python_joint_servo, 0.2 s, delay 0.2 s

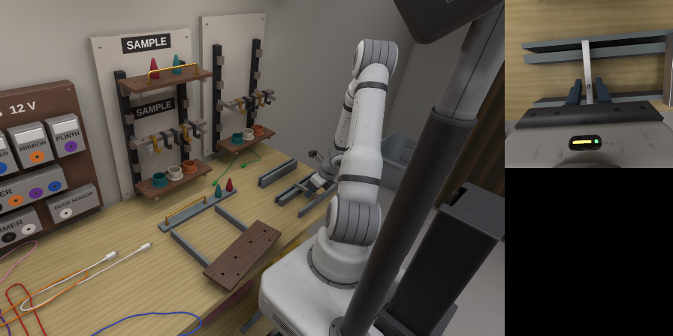R joints 52 33 134 86 17 -140, 365 -284 39, 34 3 -94, 8 -100 0, 26. Torso joints 537. Base. Camera -169 586 793, 59 -59 -55, -67 -74 8
arm.servo_j([0.903, 0.581, 2.339, 1.498, 0.290, -2.451])
arm.gripper.move(0.026)
torso.move(0.537)
base.move(0.000, 0.000, 0.000)

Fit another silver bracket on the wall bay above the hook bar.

arm.servo_j([0.901, 0.582, 2.340, 1.511, 0.288, -2.455])
arm.gripper.move(0.000)
